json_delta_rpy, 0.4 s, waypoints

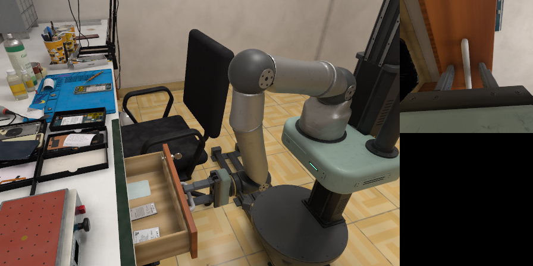R 538 91 36, 100 0 -1, 1 0 100, 50. Camera 661 589 614, -25 -78 -57, -95 30 0

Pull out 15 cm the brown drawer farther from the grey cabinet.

{"arm": {"position": {"x": -40.8, "y": -0.1, "z": -0.9}}}
